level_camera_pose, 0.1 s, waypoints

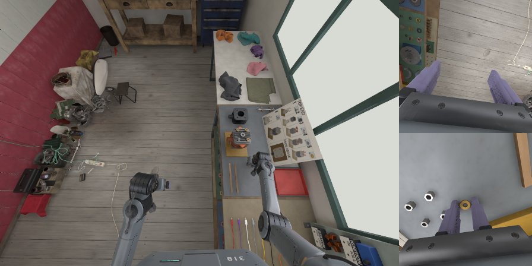R 371 985 179, 0 100 0, -96 0 27, 25. L -203 720 26, 0 100 0, -100 0 -3, 94. Base. Head -2 66. Camera 1009, 0 92 40, 100 0 0
R593746295500600500404500527025 L449680257500600500400500497094 B500500500 E500500

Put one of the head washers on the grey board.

R593746295500600500404500527034
